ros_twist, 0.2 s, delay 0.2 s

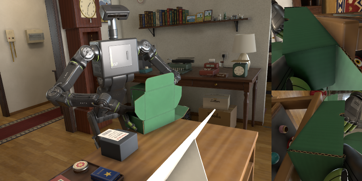R 479 -146 23, 72 10 -69, -11 99 3, 3, tips 15 25 124, 20 43 123, 6 44 124, -12 47 121, -28 49 109. L 469 64 25, 79 6 -61, -8 100 -2, 0, tips 14 -38 123, 20 -49 125, 4 -50 124, -13 -50 122, -28 -50 109. Base. Camera 1386 -717 490, -82 52 -25, 55 83 -7

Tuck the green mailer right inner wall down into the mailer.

right_twist: {linear: {x: 0.002, y: -0.001, z: -0.003}, angular: {x: 0.00, y: 0.00, z: 0.00}}
right_gripper: {position: 0.000}
right_thumb: {thumb_x: -0.029, thumb_y: -0.155, thumb_z: 0.041}
right_index: {index_x: 0.000, index_y: 0.000, index_z: 0.000}
right_middle: {middle_x: 0.000, middle_y: 0.000, middle_z: 0.000}
right_ring: {ring_x: 0.000, ring_y: 0.000, ring_z: 0.000}
right_little: {little_x: 0.000, little_y: 0.000, little_z: 0.000}
left_twist: {linear: {x: 0.000, y: 0.000, z: 0.000}, angular: {x: 0.00, y: 0.00, z: 0.00}}
left_gripper: {position: 0.000}
left_thumb: {thumb_x: 0.000, thumb_y: 0.000, thumb_z: 0.000}
left_index: {index_x: 0.000, index_y: 0.000, index_z: 0.000}
left_middle: {middle_x: 0.000, middle_y: 0.000, middle_z: 0.000}
left_ring: {ring_x: 0.000, ring_y: 0.000, ring_z: 0.000}
left_little: {little_x: 0.000, little_y: 0.000, little_z: 0.000}
cmd_vel: {linear: {x: 0.000, y: 0.000}, angular: {z: 0.00}}
